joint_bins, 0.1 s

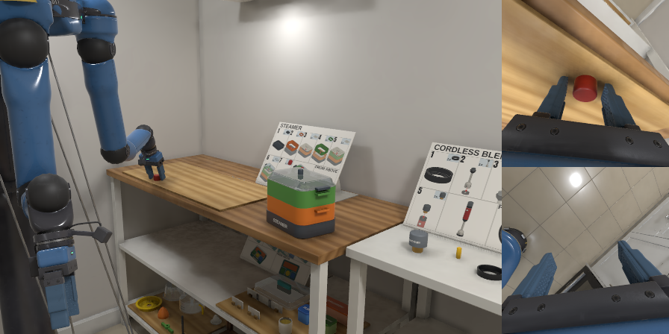R joints 57 -7 118 0 -92 105, 288 -535 84, 19 -29 -94, 27 -90 33, 94. L joints 88 9 90 6 -79 -18, 118 706 28, 12 34 -93, -94 34 0, 52. Torso joints 790. Base. Camera 671 -1253 530, -6 97 -22, 100 6 0

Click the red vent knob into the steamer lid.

128 128 128 128 128 128 255 128 128 128 128 128 128 32 128 128 128 128
